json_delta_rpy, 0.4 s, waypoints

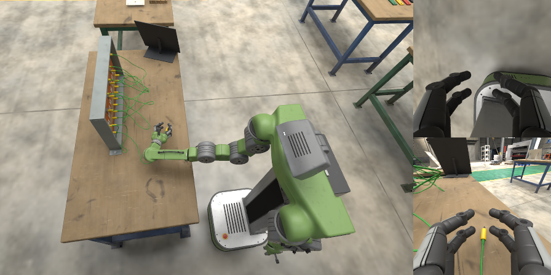R 514 -508 904, -33 -89 -31, -94 35 0, 25, tips 18 -21 146, 18 20 147, -18 21 147, -18 -21 147. L -146 274 411, -27 11 -96, 96 1 -27, 40, tips 18 28 147, 18 -28 147, -18 -28 147, -18 28 147. Base. Camera 462 262 2112, -14 -48 -87, -99 15 8

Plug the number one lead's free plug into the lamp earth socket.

{"right": {"position": {"x": 0.9, "y": 2.6, "z": -33.1}, "rotation": {"roll": 0.0, "pitch": 0.2, "yaw": 1.2}, "grip": 0.17, "thumb": {"thumb_x": 0.0, "thumb_y": 1.5, "thumb_z": 0.8}, "index": {"index_x": 0.0, "index_y": -0.9, "index_z": -0.2}, "middle": {"middle_x": 0.0, "middle_y": -2.2, "middle_z": 0.3}, "ring": {"ring_x": 0.0, "ring_y": 2.2, "ring_z": 0.3}}, "left": {"position": {"x": -0.5, "y": 0.1, "z": 0.1}, "thumb": {"thumb_x": 0.0, "thumb_y": 0.2, "thumb_z": 0.0}, "index": {"index_x": 0.0, "index_y": -0.4, "index_z": -0.4}, "middle": {"middle_x": 0.0, "middle_y": -0.4, "middle_z": -0.4}, "ring": {"ring_x": 0.0, "ring_y": 0.5, "ring_z": -0.4}}}
